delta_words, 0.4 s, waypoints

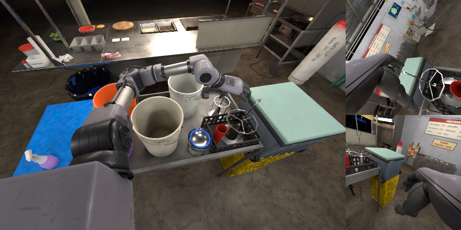R 376 589 -223, -4 90 43, 85 -19 48, 44, tips 15 17 124, 23 76 125, 5 76 125, -13 76 122, -34 77 109. L 292 452 429, 41 87 28, -88 30 38, 96, tips 15 12 123, 26 -105 124, 5 -106 125, -16 -106 122, -40 -102 103. Base. Head 79 54. Camera 893, 0 81 58, 100 0 0

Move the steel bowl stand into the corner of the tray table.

R right 0 tipaway 0t500500500i500500500m500500500r500500500l500500500 L away 1 B500497518
